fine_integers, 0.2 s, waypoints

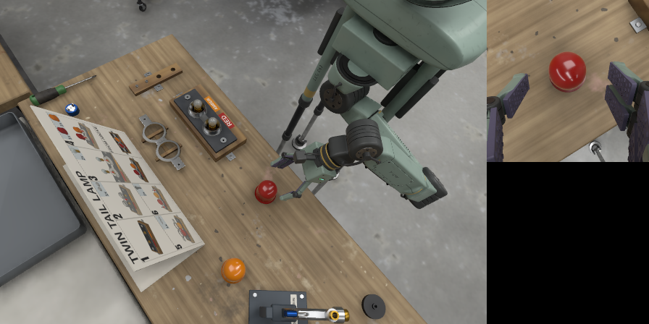R 570 69 962, 42 -32 -85, -60 -80 0, 82. Camera 917 151 1714, -37 -23 -90, -71 69 11
57012,6858,96162,27153,-9111,7800,8226

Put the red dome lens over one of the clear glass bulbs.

57734,6470,94178,27137,-9109,7807,7427
